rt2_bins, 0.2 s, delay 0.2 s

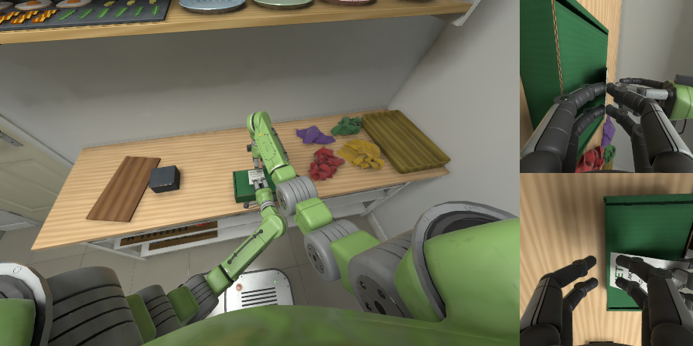R 623 -74 980, 3 0 -100, -100 -2 -3, 27, tips 18 -21 147, 18 21 147, -18 21 147, -18 -21 147. L 516 -59 975, 93 10 -35, 35 4 94, 0, tips 18 5 146, 18 -6 146, -18 -7 146, -18 5 146. Base. Camera 105 -10 1660, 56 -7 -83, -13 -99 0

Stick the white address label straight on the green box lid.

0 128 128 128 128 128 128 201 128 128 128 128 128 128 128 128 128 128 128 128 128 128 128 128 128 128 255 128 128 128 128 128 128 128 128 128 128 128 128 128 128 128
